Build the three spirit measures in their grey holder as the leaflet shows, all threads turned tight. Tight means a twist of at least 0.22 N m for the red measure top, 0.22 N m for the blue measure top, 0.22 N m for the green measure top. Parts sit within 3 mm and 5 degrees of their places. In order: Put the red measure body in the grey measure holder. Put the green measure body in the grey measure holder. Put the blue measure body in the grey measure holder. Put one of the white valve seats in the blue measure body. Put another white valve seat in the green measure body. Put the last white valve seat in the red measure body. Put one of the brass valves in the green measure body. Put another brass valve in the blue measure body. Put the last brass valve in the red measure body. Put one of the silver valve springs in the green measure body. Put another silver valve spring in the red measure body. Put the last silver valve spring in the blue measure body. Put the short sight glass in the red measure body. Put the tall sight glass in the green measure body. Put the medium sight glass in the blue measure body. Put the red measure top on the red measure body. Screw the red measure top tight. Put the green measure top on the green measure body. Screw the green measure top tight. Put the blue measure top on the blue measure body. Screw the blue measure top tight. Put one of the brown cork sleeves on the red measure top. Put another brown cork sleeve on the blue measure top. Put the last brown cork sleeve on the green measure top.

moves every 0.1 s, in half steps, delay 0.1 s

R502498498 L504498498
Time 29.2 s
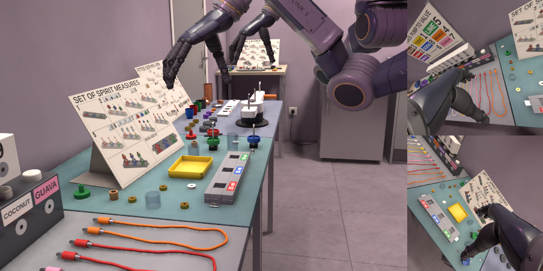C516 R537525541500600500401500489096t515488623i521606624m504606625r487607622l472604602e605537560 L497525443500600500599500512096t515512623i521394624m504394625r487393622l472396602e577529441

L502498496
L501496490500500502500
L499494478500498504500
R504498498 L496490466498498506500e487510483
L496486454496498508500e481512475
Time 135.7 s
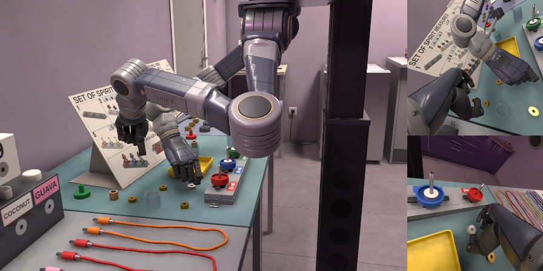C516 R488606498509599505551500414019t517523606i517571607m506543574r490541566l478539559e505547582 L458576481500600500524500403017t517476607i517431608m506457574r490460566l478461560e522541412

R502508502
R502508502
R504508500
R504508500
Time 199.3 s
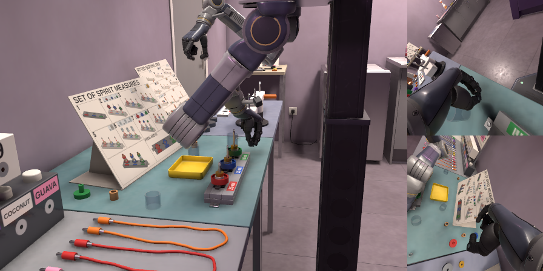C516 R494531612500600500428500430017t517524606i517570607m506544574r490540566l479539560e568528647 L540598566500600500430500429003t515463624i524446625m506443625r490460559l479461554e487559481

hold
Lr499499498
L500496496
L495482488500504500500r500499499l500499499e486488497
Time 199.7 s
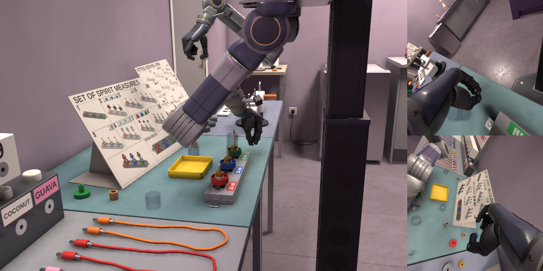C516 R494531612500600500428500430017t517524606i517570607m506544574r490540566l479539560e568528647 L540598566500600500430500429003t515463624i524446625m506443625r490459557l479460552e487559481

L489466481500510498500
L480452469500514498500
L472440459500516500500
L465434452500514500500
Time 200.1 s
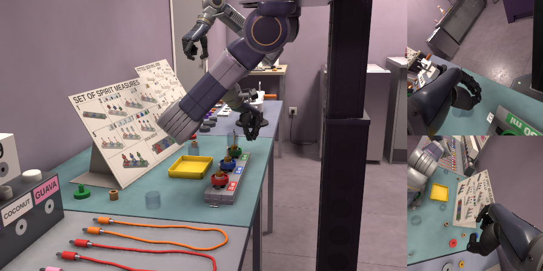C516 R494531612500600500428500430017t517524606i517570607m506544574r490540566l479539560e568528647 L537589561500600500424501435003t515463624i524446625m506443625r490458556l478459551e482554477

L463430446500510500500
L463436440498506500500
L463448436498504500500e485474447
L465462444
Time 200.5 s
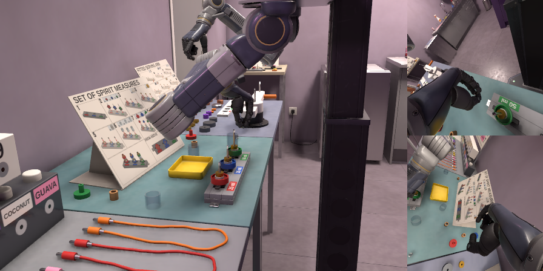C516 R494531612500600500428500430017t517524606i517570607m506544574r490540566l479539560e568528647 L529576551500600501420501440003t515463624i524446625m506443625r490458556l478459551e479550470

L472476453498502500500
L482494467498504500500
L489506481
L495510490
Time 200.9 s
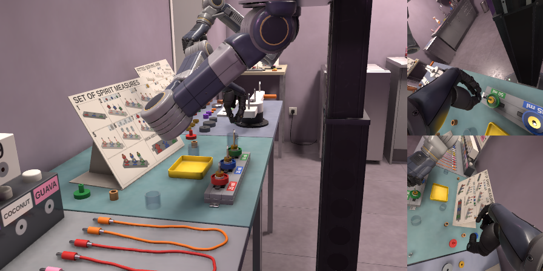C516 R494531612500600500428500430017t517524606i517570607m506544574r490540566l479539560e568528647 L522571541500600500419501442003t515463624i524446625m506443625r490458556l478459551e479547459

L500512496
L502508498
L502504498t499491497i498505498r499499499l500499500
hold
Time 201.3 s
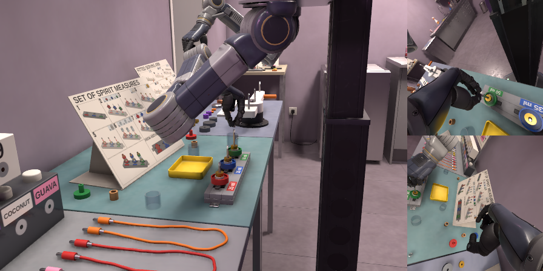C516 R494531612500600500428500430017t517524606i517570607m506544574r490540566l479539560e568528647 L522573540501600500419500442003t515463624i524446625m506443625r490458556l478459551e480548458

L500502498
hold
L502500498
hold
